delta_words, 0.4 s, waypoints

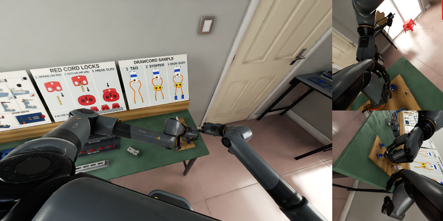R 257 609 369, 17 82 55, -96 0 29, 6, tips 18 31 108, 25 62 109, 6 44 74, -13 41 66. L 141 616 308, 5 99 11, -97 7 -23, 0, tips 17 -39 107, 24 -49 108, 6 -45 64, -14 -43 57. Base. Head 15 49. Camera 1456, 0 75 66, 100 0 0

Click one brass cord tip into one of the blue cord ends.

R down 1 away 1 tipaway 0 close 1t500500500i500499500m500500500r500500500 L left 1 down 3 away 1 tipaway 0t502489495i499510494m500500500r500500500 B500500500
